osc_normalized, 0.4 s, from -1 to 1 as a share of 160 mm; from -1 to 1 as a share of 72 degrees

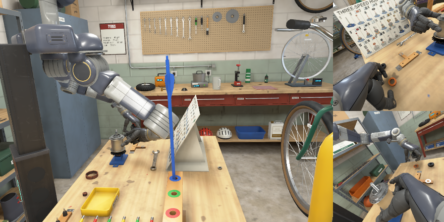R 274 -27 964, -84 39 -38, 43 91 -1, 68, tips 15 -11 124, 15 102 125, 6 44 74, -10 40 66, -21 40 59. L 445 190 893, -26 -17 -95, -53 85 0, 23, tips 16 -21 107, 16 -73 108, 7 -43 74, -10 -40 66, -22 -39 60. Base. Camera -221 -1005 1393, 60 76 -26, 78 -63 -3

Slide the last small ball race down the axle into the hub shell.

[0.000, -0.006, -0.016, 0.034, 0.049, -0.096, -0.42, 0.000, 0.000, 0.000, 0.000, 0.000, 0.000, 0.000, 0.000, 0.000, 0.000, 0.000, 0.000, 0.000, 0.000, 0.000, 0.000, 0.000, 0.000, 0.000, 0.000, 0.000, 0.53, 0.000, 0.000, 0.000, 0.000, 0.000, 0.000, 0.000, 0.000, 0.000, 0.000, 0.000, 0.000, 0.000, 0.000, 0.000, 0.000, 0.000, 0.000]
